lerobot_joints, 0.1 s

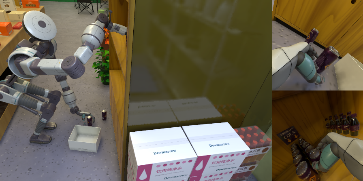R joints 146 33 -69 98 -130 88 -53, 911 -38 1177, 60 55 -57, 67 -75 -2, 49, tips 22 23 153, 30 93 155, 5 92 154. L joints 46 26 -70 48 56 46 61, 495 128 49, 38 -83 -41, -91 -42 0, 82, tips 21 -7 153, 30 -109 155, 5 -110 155. Torso joints 170. Base. Camera 804 -1531 1657, 11 82 -56, 99 -8 7
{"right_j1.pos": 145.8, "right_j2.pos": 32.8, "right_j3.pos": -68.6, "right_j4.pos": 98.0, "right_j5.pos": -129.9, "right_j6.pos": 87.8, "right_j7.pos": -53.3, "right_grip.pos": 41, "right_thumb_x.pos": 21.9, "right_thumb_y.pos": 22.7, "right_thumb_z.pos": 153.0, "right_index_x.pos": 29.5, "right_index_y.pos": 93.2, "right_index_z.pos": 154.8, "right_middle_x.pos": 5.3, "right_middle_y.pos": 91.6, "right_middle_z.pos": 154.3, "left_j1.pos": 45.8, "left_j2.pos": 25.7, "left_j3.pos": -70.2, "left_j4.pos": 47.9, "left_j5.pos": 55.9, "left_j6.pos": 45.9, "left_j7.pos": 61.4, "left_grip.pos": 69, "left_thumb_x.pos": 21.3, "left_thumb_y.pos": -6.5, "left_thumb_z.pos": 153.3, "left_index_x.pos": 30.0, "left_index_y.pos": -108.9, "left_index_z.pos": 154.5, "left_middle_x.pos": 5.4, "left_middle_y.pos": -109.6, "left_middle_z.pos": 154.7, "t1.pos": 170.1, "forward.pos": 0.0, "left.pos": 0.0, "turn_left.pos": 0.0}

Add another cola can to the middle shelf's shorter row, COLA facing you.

{"right_j1.pos": 145.3, "right_j2.pos": 32.6, "right_j3.pos": -68.8, "right_j4.pos": 97.9, "right_j5.pos": -130.6, "right_j6.pos": 87.4, "right_j7.pos": -52.9, "right_grip.pos": 29, "right_thumb_x.pos": 24.9, "right_thumb_y.pos": 52.5, "right_thumb_z.pos": 145.9, "right_index_x.pos": 29.1, "right_index_y.pos": 72.0, "right_index_z.pos": 150.4, "right_middle_x.pos": 6.6, "right_middle_y.pos": 81.8, "right_middle_z.pos": 151.9, "left_j1.pos": 46.3, "left_j2.pos": 24.4, "left_j3.pos": -70.2, "left_j4.pos": 46.4, "left_j5.pos": 55.7, "left_j6.pos": 45.8, "left_j7.pos": 61.4, "left_grip.pos": 69, "left_thumb_x.pos": 21.5, "left_thumb_y.pos": -6.3, "left_thumb_z.pos": 153.3, "left_index_x.pos": 30.0, "left_index_y.pos": -109.1, "left_index_z.pos": 154.5, "left_middle_x.pos": 5.4, "left_middle_y.pos": -109.8, "left_middle_z.pos": 154.7, "t1.pos": 170.2, "forward.pos": 0.0, "left.pos": -0.1, "turn_left.pos": 0.0}
